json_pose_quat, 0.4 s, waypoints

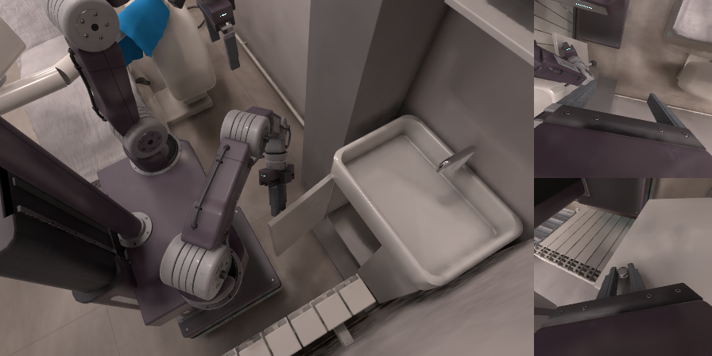R 301 -59 632, -35 -64 -68, 82 14 -55, 23. L 342 263 1005, 0 0 -100, 0 100 0, 110. Camera 165 -378 1552, 16 43 -89, 88 -48 -8
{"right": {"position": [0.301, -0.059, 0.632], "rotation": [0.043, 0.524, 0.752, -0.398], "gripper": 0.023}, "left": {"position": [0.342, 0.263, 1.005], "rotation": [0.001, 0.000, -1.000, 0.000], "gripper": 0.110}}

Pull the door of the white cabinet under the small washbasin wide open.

{"right": {"position": [0.302, -0.058, 0.633], "rotation": [0.045, 0.521, 0.756, -0.394], "gripper": 0.035}, "left": {"rotation": [0.000, 0.000, -1.000, 0.000]}}
